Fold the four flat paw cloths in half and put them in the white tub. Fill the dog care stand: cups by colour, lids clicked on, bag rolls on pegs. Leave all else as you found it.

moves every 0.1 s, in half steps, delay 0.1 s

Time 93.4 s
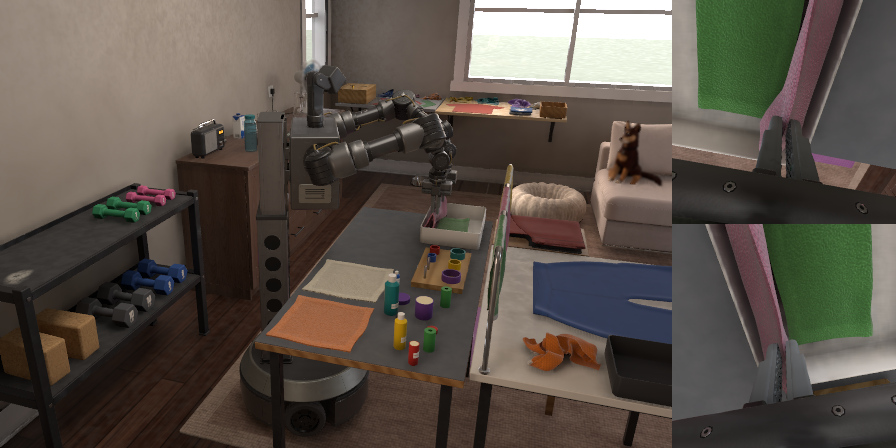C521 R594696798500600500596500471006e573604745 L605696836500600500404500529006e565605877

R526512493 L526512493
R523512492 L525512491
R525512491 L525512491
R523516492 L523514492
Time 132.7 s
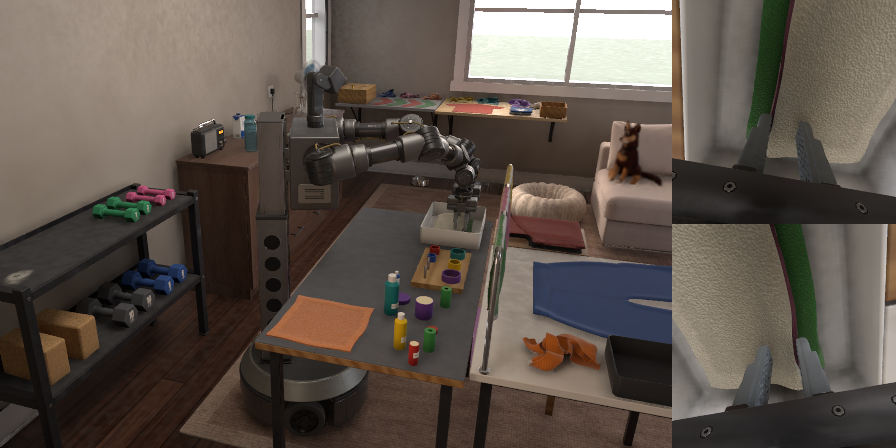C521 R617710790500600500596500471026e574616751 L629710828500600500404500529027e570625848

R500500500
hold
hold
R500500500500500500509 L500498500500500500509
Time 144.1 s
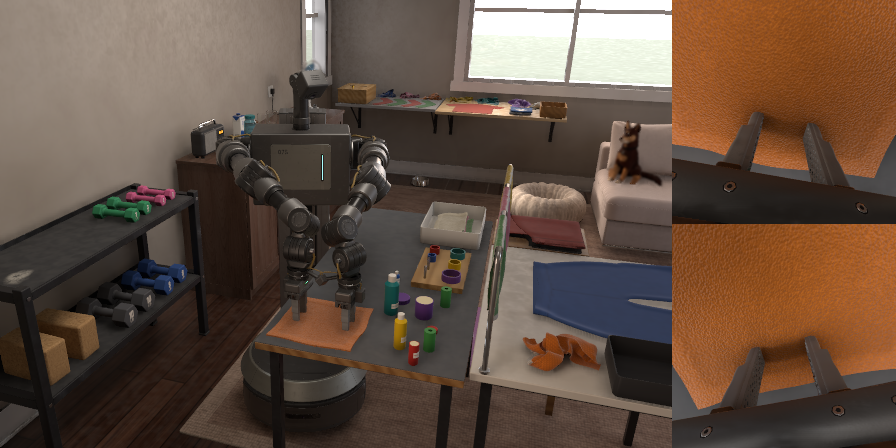C521 R469721638500600500467500406043e433631687 L506721626500600500532500595042e522633684

hold
hold
hold
R499506498501500502492 L500506500500500500493
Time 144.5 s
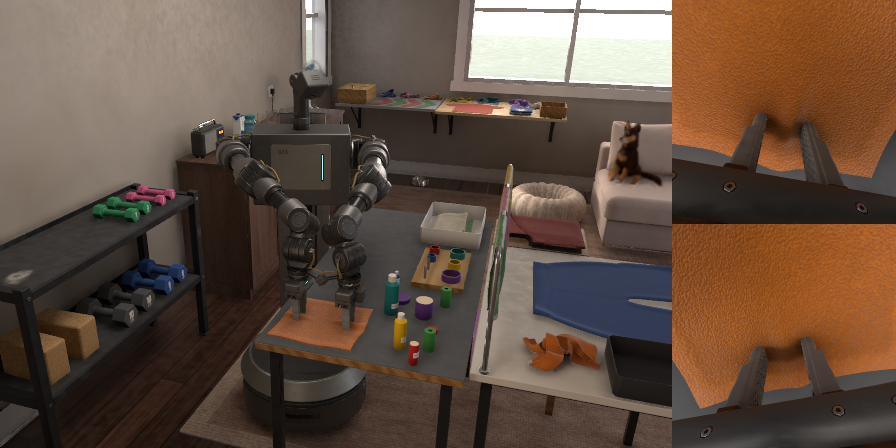C521 R469721638501600500467500406036e433631686 L506721626500600500532500595035e522633684

hold
hold
R500506500
R500506500500500500492 L500508500500500500492
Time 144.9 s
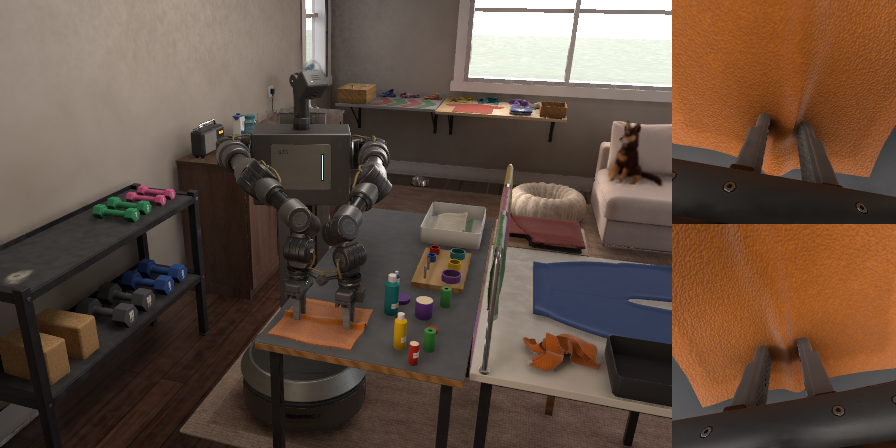C521 R469721638500600500467500406029e434631687 L506721626500600499532501595029e522633684

hold
hold
hold
R500506500500500500492 L500508500502502499492
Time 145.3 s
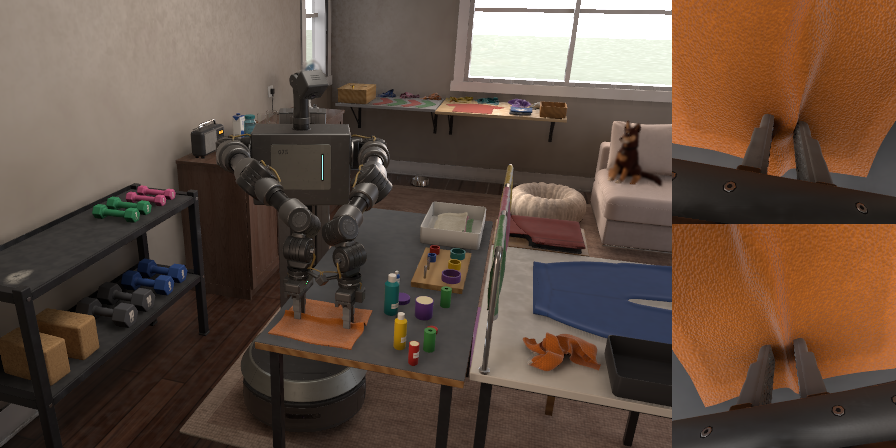C521 R469721638500600500467500406021e434631687 L506721626500600499532501595022e523633684

hold
hold
hold
R499506498500500500493 L500508500500500500492
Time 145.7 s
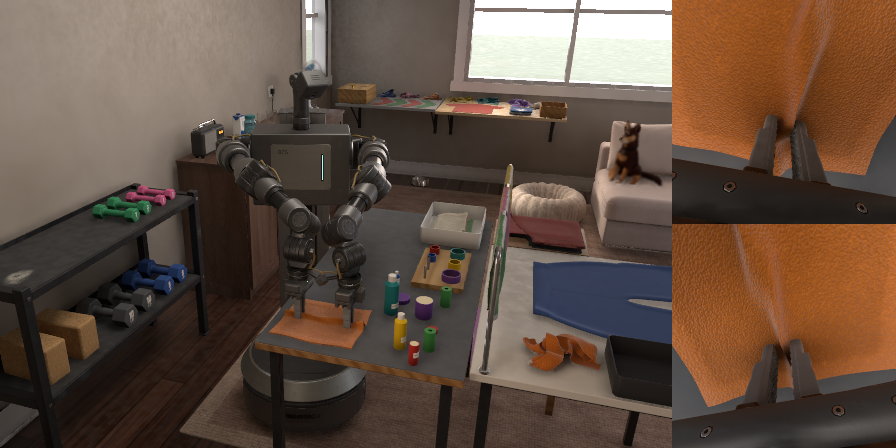C521 R469721638500600500467500406014e434631687 L506721626500600500533500594016e522633684

R499506498500500500493 L500508500500500500492
L500508500500500500494
L500508500500500500494
L500508500502500499494
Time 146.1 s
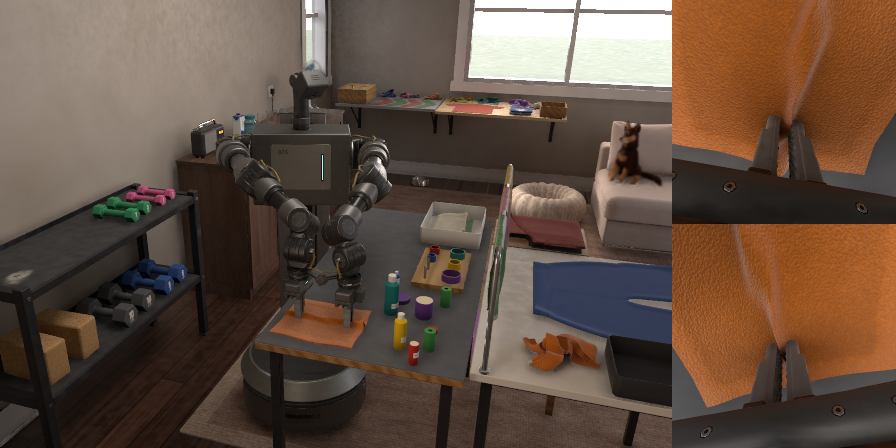C521 R469721638500600499467499406007e433631687 L506721625500600499533501594009e522633684

L501508502502500499495
L501508502502500499495
hold
hold
hold
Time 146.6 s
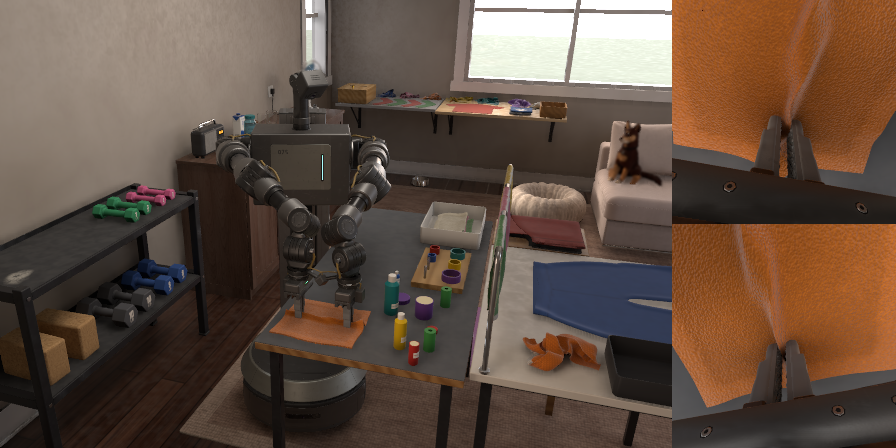C521 R469721638500600499467499406006e433631687 L505720625500600500533500594008e522633684

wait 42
R500494500 L501496502
R501482502 L501484502
R501466502 L503468501
R501456502 L502458504500500500500
R501452502 L501452502
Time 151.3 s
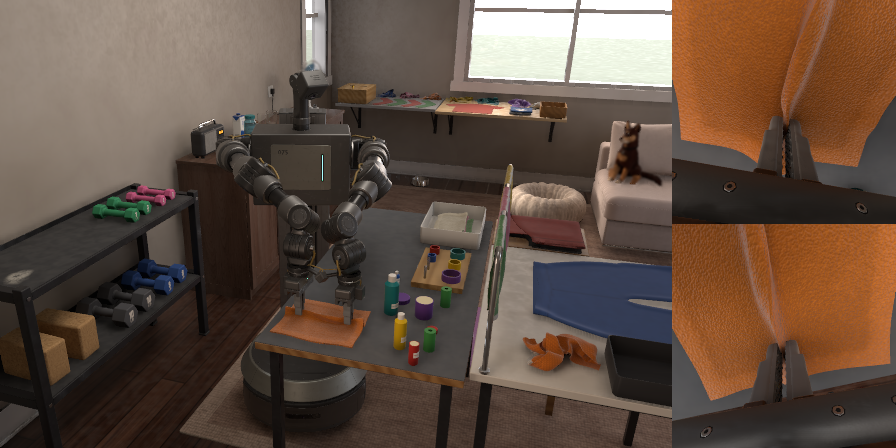C521 R469717638500600499467500406006e432628686 L506717626500600500533500595005e522630684

R499452503 L501450502
R498452501 L500452500
R500452500 L499452503
R500452500 L499454503
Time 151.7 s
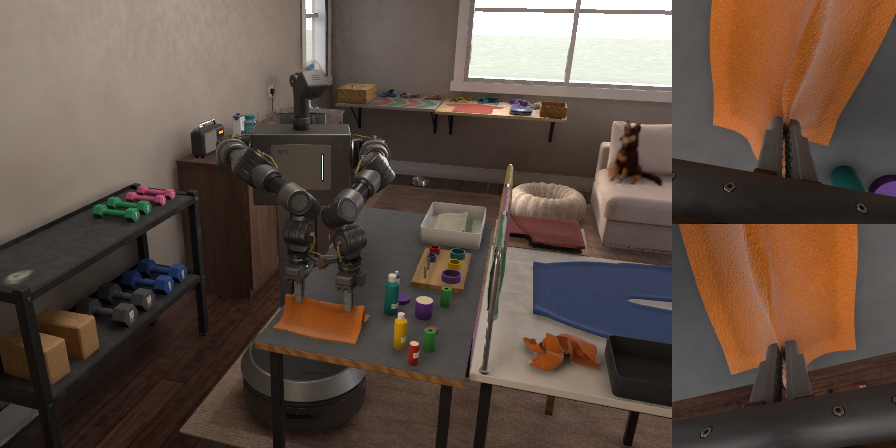C521 R469707639500600499467499406006e431620687 L506707626500600500533500595005e524623684

R502452504 L501452502
R499454503 L501452502
R497454504 L499454503
R494456510 L495456512
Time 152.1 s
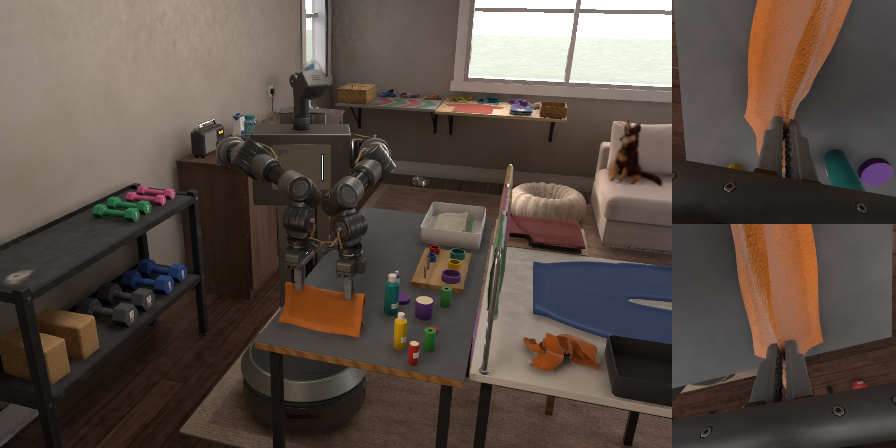C521 R470697639500600499467499406006e431614688 L506697626500600500533500595005e525616685

R493460520 L493460520
R490464528 L491462525
R489464529 L489464529
R487464530 L487464530e522450515
